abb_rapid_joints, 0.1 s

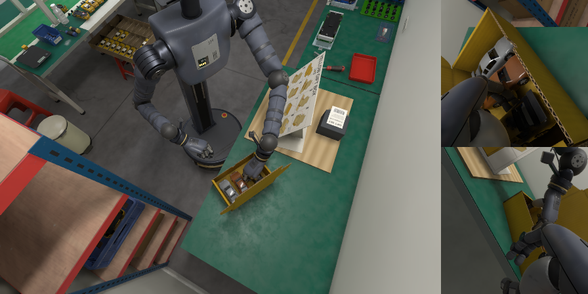R joints -26 19 12 135 47 -63 -50, 373 -231 864, 36 -3 -93, 62 75 22, 25, tips 15 27 124, 23 67 125, 6 67 125, -10 40 66, -21 40 59. L joints 57 3 -70 60 65 -56 -49, 584 -96 824, 25 9 -96, 3 99 10, 52, tips 15 -11 124, 24 -78 125, 6 -77 125, -10 -42 56, -22 -42 51. Torso joints 726. Base. Camera 759 -352 1815, -36 20 -91, 59 80 -6
T_ROB_R: MoveAbsJ [-26.3,19.0,11.8,135.3,47.4,-62.9,-50.1], vmax, fine, tool0;
T_ROB_R: g_MoveTo 25.3;
T_ROB_R: Set_thumb [14.6,26.9,124.0];
T_ROB_R: Set_index [23.2,67.2,125.5];
T_ROB_R: Set_middle [6.1,67.1,125.5];
T_ROB_R: Set_ring [-10.2,40.1,66.1];
T_ROB_R: Set_little [-21.3,39.5,59.5];
T_ROB_L: MoveAbsJ [56.9,3.0,-69.8,60.4,65.2,-56.2,-48.7], vmax, fine, tool0;
T_ROB_L: g_MoveTo 52.0;
T_ROB_L: Set_thumb [15.0,-10.6,124.2];
T_ROB_L: Set_index [24.3,-77.7,125.2];
T_ROB_L: Set_middle [6.0,-77.4,124.5];
T_ROB_L: Set_ring [-10.5,-42.4,56.1];
T_ROB_L: Set_little [-21.9,-41.7,51.0];
Set_torso [726.0];
Set_base [0.0,0.0,0.0];

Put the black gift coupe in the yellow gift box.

T_ROB_R: Set_thumb [14.7,26.8,124.0];
T_ROB_R: Set_index [23.2,67.4,125.5];
T_ROB_R: Set_middle [5.3,67.1,125.4];
T_ROB_R: Set_ring [-10.3,40.0,66.1];
T_ROB_R: Set_little [-21.0,39.5,59.5];
T_ROB_L: MoveAbsJ [57.0,3.0,-69.8,60.5,65.2,-56.3,-48.6], vmax, fine, tool0;
T_ROB_L: g_MoveTo 55.0;
T_ROB_L: Set_thumb [15.1,-9.7,124.2];
T_ROB_L: Set_index [24.1,-78.9,125.2];
T_ROB_L: Set_middle [6.0,-80.0,124.6];
T_ROB_L: Set_ring [-10.7,-42.6,55.9];
T_ROB_L: Set_little [-21.2,-40.9,51.8];
